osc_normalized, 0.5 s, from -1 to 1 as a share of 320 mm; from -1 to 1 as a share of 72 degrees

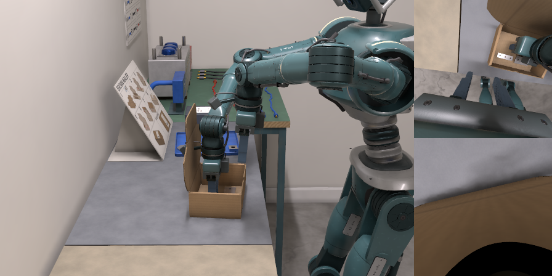R 467 62 17, 1 1 -100, -12 -99 -1, 51. L 391 205 200, 9 -1 -100, -10 -100 0, 45. Base. Camera 464 1557 727, 1 -94 -34, -100 -1 -2

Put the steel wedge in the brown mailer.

[-0.028, -0.151, 0.291, -0.003, 0.003, -0.039, -0.07, 0.000, 0.000, 0.000, 0.000, 0.000, 0.000, 0.19, 0.000, 0.000, 0.000]
